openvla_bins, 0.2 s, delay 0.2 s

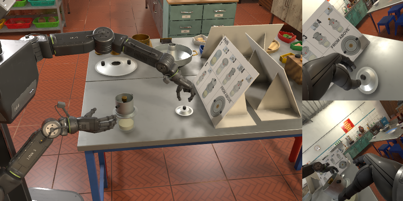R -180 50 1161, 52 -36 77, 85 28 -44, 81, tips 13 -11 103, 18 89 104, 3 90 105, -11 90 102, -24 88 86. L 156 -9 1402, 0 84 55, -100 -2 3, 31, tips 13 -18 104, 20 -61 106, 5 -61 105, -8 -34 55, -18 -33 50. Base. Camera 836, 0 -84 -55

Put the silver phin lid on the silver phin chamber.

128 128 128 128 128 128 253 128 128 128 128 128 128 128 128 128 128 128 128 128 128 128 128 135 132 128 128 128 98 128 128 128 128 128 128 128 128 128 128 128 128 128 128 128 128 128 128
